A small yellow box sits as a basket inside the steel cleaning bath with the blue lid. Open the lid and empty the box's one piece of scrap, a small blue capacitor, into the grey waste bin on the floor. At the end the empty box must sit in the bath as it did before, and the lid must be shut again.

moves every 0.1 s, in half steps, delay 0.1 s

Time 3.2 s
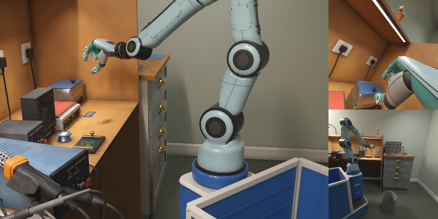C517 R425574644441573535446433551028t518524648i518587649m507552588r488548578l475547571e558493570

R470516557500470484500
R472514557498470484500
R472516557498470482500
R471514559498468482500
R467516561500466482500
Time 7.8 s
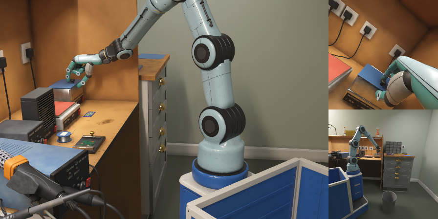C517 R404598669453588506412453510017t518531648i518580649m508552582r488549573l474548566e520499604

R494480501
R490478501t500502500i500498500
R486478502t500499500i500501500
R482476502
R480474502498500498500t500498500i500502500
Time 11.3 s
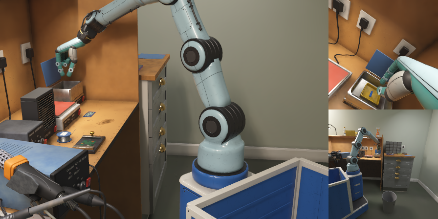C517 R394589670491599496401491512000t518542648i519568649m508552588r488548579l475547571e510501607

Rm500500501r500500501l500500501
hold
R498516500500500496500
R496538500499502492500
R492562497499504490500
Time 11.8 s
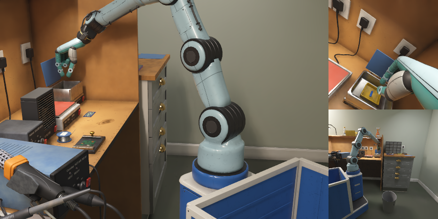C517 R394589670491600496401492512000t518543648i519568649m508552588r488548578l475547571e510502607

R492570497499504490500
R496568498499504492500
R498560500
R500546500
R500530500
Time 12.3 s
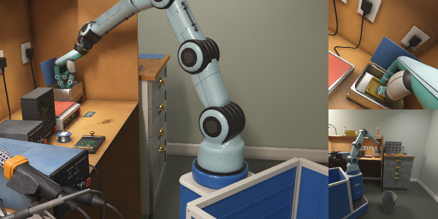C517 R393603669498600495401499514000t518543648i519568649m508552588r488548579l475547571e504505610

R500518500
R502510500
R502508500
R506508499
hold
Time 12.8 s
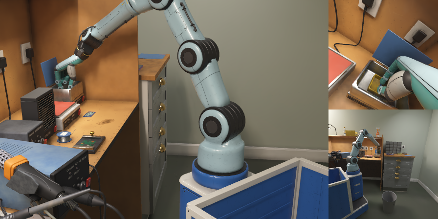C517 R393608669497600495401498514000t518544648i519568649m508552588r488548579l475547571e503506611

R508506499
Rt500498500m499500500
hold
Rt499497501
Rt499502501i500497500
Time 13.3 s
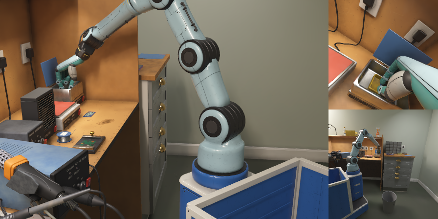C517 R394608669497600495401498514000t518545647i519568649m507552588r488548579l475547571e504505611

Ri500496500
Rt500504500i501495500m501500500
Rt500505500i501495500
Rt501504499i501496499
Rt501508497i501491496m500500497r500500497l500500498
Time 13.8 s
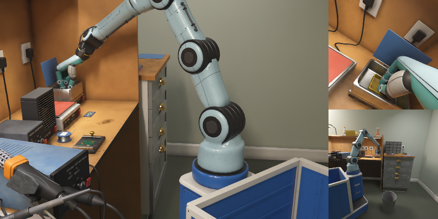C517 R394608669498600495401498514000t518548648i520565650m508552588r488548579l475547571e504505611

Rt501514494i502485493m500500496l501500497
Rt502515494i503484493m500500496r500500496
Rm500500496r500500497l501501497
Rm500500496r500500497l501501497
Rm500500496r500500497l501501497
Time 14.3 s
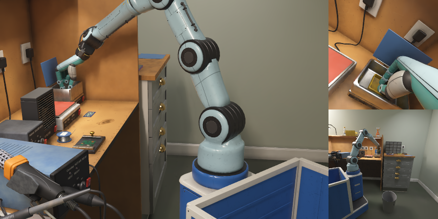C517 R395608669498600495401498514000t518548648i520565649m508552582r488548573l475547566e504506611

Rm500500496r500501497l500500497
Rm500500496r500501497l500500497
Rm500500497r500501497
R502502498m500501497r499501497l500501498
R502500498
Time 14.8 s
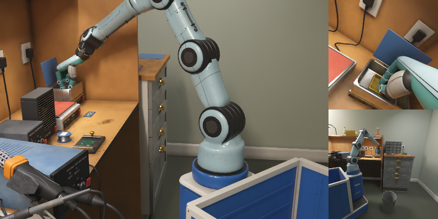C517 R395608669498600495401498514000t518548648i520565649m508553576r488549569l475548562e504505611

R502486500500498502500
R500466500500498504500r500502498l500501499
R502442500501498506500
R502428500501498508500
R502430500501496508500
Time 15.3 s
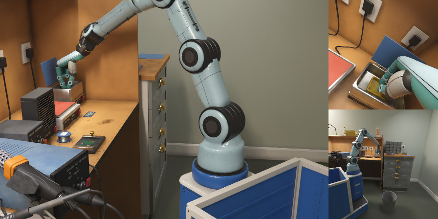C517 R395601669495600495401496513000t518548648i521565649m508553575r488551566l474549561e506504610

R502440500501496508500
R500460500
R500480500
hold
hold
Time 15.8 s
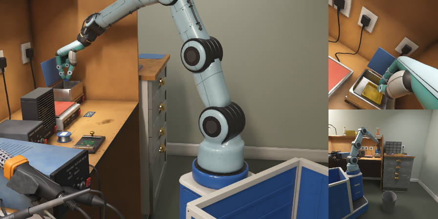C517 R395591669491600496401492511000t518548648i521565649m508553575r488551566l474549561e510502607

R504496498
R521488492
R546478487500500502500
R581466481501500506500
R611464476503500510500
R638472475504500515500
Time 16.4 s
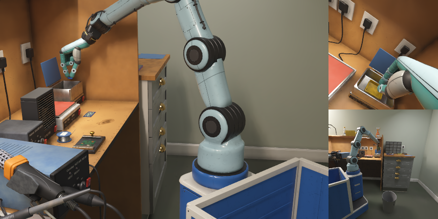C517 R404587667489599496401489511000t518548648i521565649m508553575r488551566l474549561e521497601

R653486477506502519500
R663506482506504523500
R667520486507508525500
R666530490507512525500
R664532490507514525500
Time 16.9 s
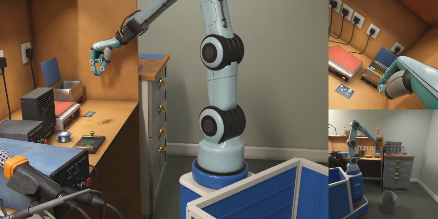C517 R434586663474596501404474513000t518548648i521565649m508553575r488551566l474549561e540491588

R662538494508520521500e554494430
R659544496506524515500
R655556503505528509500
R650562509502528504500e513510457
R643574516500532500500e505518470
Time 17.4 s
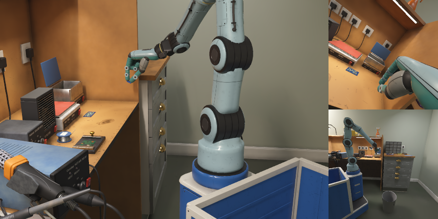C517 R469594663459591511413458525000t518547648i521565649m508553575r488551566l474549561e552490572

R639582519500534498500e497520488
R632592527500538496500e495522506
R627598532500540496500e494526521
R619602537498542496500
R612608541498544496500
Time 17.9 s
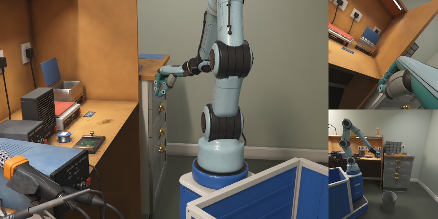C517 R501614669463590523424456549000t518547648i521565649m508553575r488551566l474549561e552496573

R608614544498544496500
R604618546500546496500
R599620549500546496500
R595622551500548496500
R593622553500548496500e525566617
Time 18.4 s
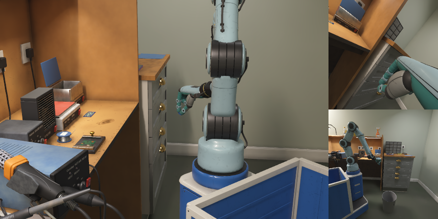C517 R524639680472590533444457571000t518547648i521565649m508553575r488551566l474549561e555505595

R591624552500548496500
R591624554500548496500
R591624554500546496500
R591624554500546496500
R591624554502544498500
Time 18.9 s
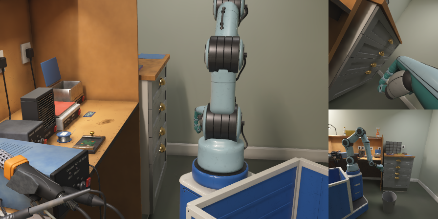C517 R545665692486591539472458586000t518547648i521565649m508553575r488551566l474549561e561523621

R591624554502542498500
R591626552500540498500
R587628552500538496500
R583630551500536496500
R577634551500532496500
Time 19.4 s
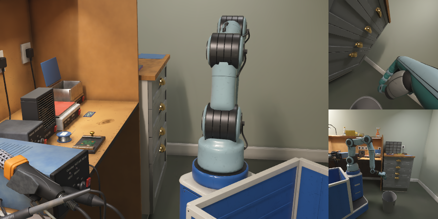C517 R563690703497591542496458591000t518547648i521565649m508553575r488551566l474549561e567543638

R571638550500530498500
R563644547500526498500
R555646544502522498500
R548650542502518498500
R538652536502514498500
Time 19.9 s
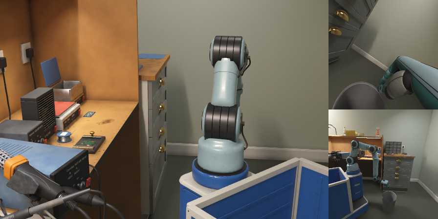C517 R580723715507591541515458590000t518547648i521565649m508553575r488551566l474549561e574579658

R527644531
R517628524
R510602517
R505574513
R499542508
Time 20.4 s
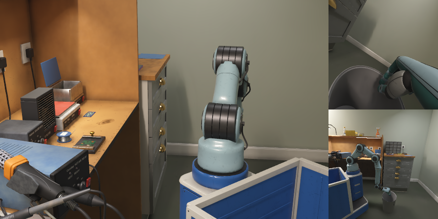C517 R585751721509591541520458589000t518547648i521565649m508553575r488551566l474549561e577604664

hold
R498506500
hold
hold
Ri502485494
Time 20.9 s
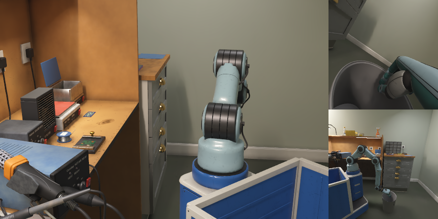C517 R585754722509590542520457588000t518547648i521565649m508553575r488551566l474549561e577607664

Rt502510496i501490496m500500502r500499502l501499502
Rt501501499i500499499m500497505r500499504l501499503
Rt500494500i498505500m500499511r500498510l501498508
Rt500493500i498507500r500498506l500498505
Rm500501506r500499503l500499503
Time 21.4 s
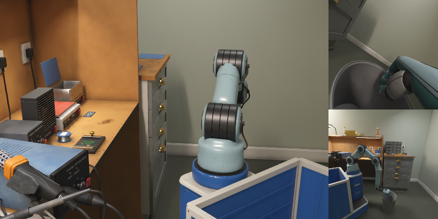C517 R585754722509590542520457588000t518546647i520565649m508551581r488549572l475548565e577607664

Ri499502500m500500503r500500502l500500502
hold
R500496500t500498500i499502500r500500502l500500502
R500474496t500494500i499506500r500500502l500500502
R497448492t500491500i499509500r500499502
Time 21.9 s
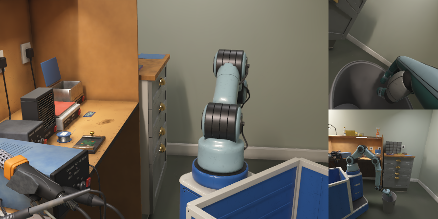C517 R585754722509590542520457588004t518540648i519571649m508552588r488549577l474547569e577607664

R494412485t500490500i499511500l501500501
R486386478
R477364471498496500500i500504500
R468356464498492500500
R456352461500488500500
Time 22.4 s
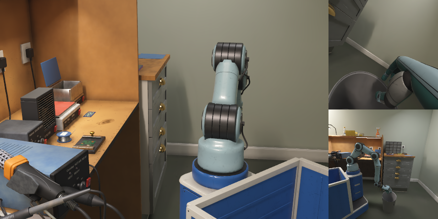C517 R583735718509590542519457588021t517529648i518583649m508552588r488548579l475547571e575588660

R448354458500484502500
R439358455500480502500
R431362452498476502500
R425366449498474500500
R419370447500472500500
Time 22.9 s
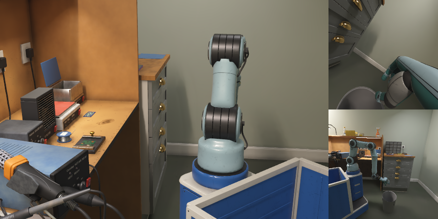C517 R571703709504590543508457590022t517528648i518583649m508552588r488548579l475547571e569556647

R414374444500470502500
R411376446500466502500
R409378446498464502500
R409380446498462502500
R408380443498462502500
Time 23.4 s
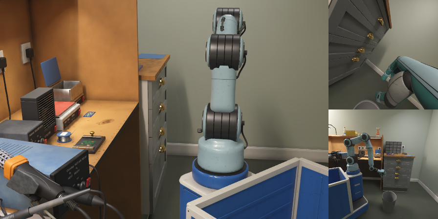C517 R553675697495590543488457590022t517528648i518583649m508552588r488548579l475547571e560530625

R408378443500460502500
R409378446500458502500
R409378446498456502500
R409378446498456502500
R407378445498456502500
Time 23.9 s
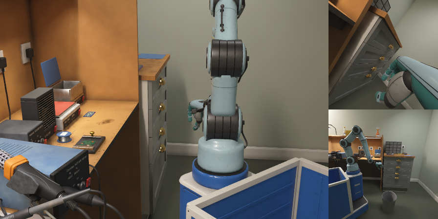C517 R532649685483590539462457582022t517528648i518583649m508552588r488548579l475547571e554509598

R405380449498456502500
R403382451498456502500e495460385
R398386455498456502500e502470396
R394388456498456502500
R388390461498458502500
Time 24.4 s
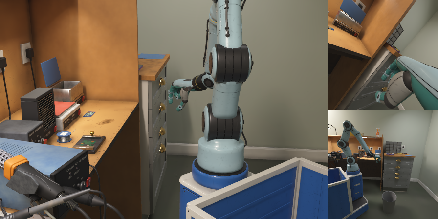C517 R511623673472591532438458566022t517528648i518583649m508552588r488548579l475547571e552498570

R383394467498458502500
R377400470500460504500
R370406475500460504500
R363412481500462504500
R361418487498464502500
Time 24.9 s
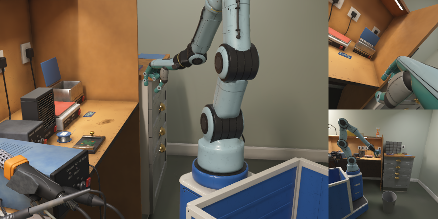C517 R482598664464591521420458543022t517528648i518583649m508552588r488548579l475547571e556493561

R356424492498466502500
R351432498498468502500
R347440503498472502500
R344444507498474502500
R342446509500476500500
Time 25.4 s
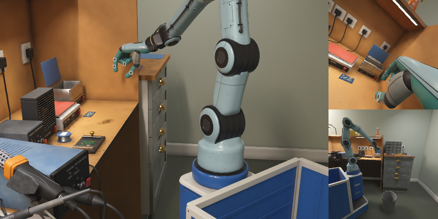C517 R450583663461592511412460523022t517528648i518583649m508552588r488548579l475547571e550491575

R342448509498480498500
R340450510498484496500
R339454514498488496500
R339462522498492496500
R340472529498494496500
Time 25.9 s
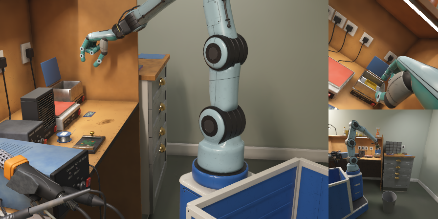C517 R416573665464593505408464512022t517528648i518583649m508552588r488548579l475547571e534493591

R348484531498498496500
R360494531500500496500
R378502527
R397506521
R418508513500500502500
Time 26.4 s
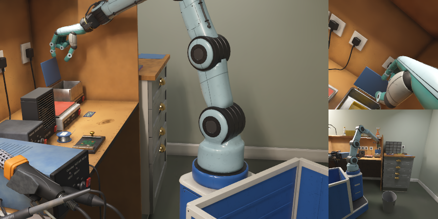C517 R386570671469595504406468511022t517528648i518583649m508552588r488548579l475547571e513500604

R435506509
R459506506
hold
hold
hold
